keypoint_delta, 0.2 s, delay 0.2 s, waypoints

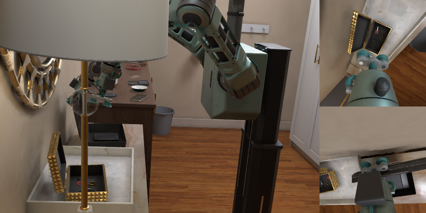R -363 451 1574, -58 81 -10, -16 1 99, 40. L -178 345 1204, -27 96 -9, 92 28 29, 40. Camera 659, 2 27 96, 100 -6 0

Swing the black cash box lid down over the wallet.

R531495506500500500500500500 L494513492493499485490495504
